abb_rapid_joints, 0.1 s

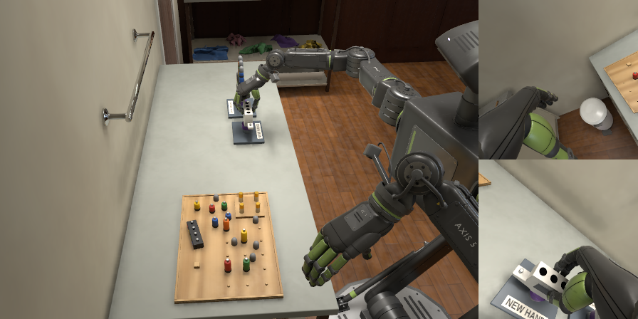R joints 99 103 -101 75 103 -51 -21, 349 -692 113, 1 2 -100, 98 -20 1, 24, tips 15 26 124, 24 65 125, 5 65 125, -10 43 56, -22 42 51. L joints 98 53 -60 114 77 -102 55, 456 222 336, 0 0 -100, -100 0 0, 96, tips 15 12 123, 21 -106 124, 4 -106 125, -13 -107 122, -28 -104 102. Torso joints 340. Base. Camera 758 646 949, -21 -76 -61, -96 28 -1
T_ROB_R: MoveAbsJ [98.6,102.8,-101.4,74.8,102.8,-51.1,-21.4], vmax, fine, tool0;
T_ROB_R: g_MoveTo 23.9;
T_ROB_R: Set_thumb [14.8,25.7,124.4];
T_ROB_R: Set_index [23.8,64.7,124.8];
T_ROB_R: Set_middle [5.4,64.5,124.6];
T_ROB_R: Set_ring [-10.4,43.1,56.1];
T_ROB_R: Set_little [-22.2,41.7,51.2];
T_ROB_L: MoveAbsJ [98.2,53.4,-60.3,113.9,76.9,-102.0,54.8], vmax, fine, tool0;
T_ROB_L: g_MoveTo 96.0;
T_ROB_L: Set_thumb [15.0,12.0,123.1];
T_ROB_L: Set_index [21.1,-105.7,124.2];
T_ROB_L: Set_middle [4.0,-106.2,125.3];
T_ROB_L: Set_ring [-12.6,-106.9,121.5];
T_ROB_L: Set_little [-28.2,-104.4,102.2];
Set_torso [340.4];
Set_base [0.0,0.0,0.0];

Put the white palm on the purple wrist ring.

T_ROB_R: MoveAbsJ [98.6,102.8,-101.0,75.2,102.4,-51.5,-20.9], vmax, fine, tool0;
T_ROB_R: g_MoveTo 10.4;
T_ROB_R: Set_thumb [15.2,29.7,123.4];
T_ROB_R: Set_index [23.3,63.2,124.3];
T_ROB_R: Set_middle [5.4,63.1,124.1];
T_ROB_R: Set_ring [-10.5,43.4,55.9];
T_ROB_R: Set_little [-21.6,41.3,51.2];
T_ROB_L: MoveAbsJ [98.1,53.6,-60.2,114.0,77.0,-101.9,54.8], vmax, fine, tool0;
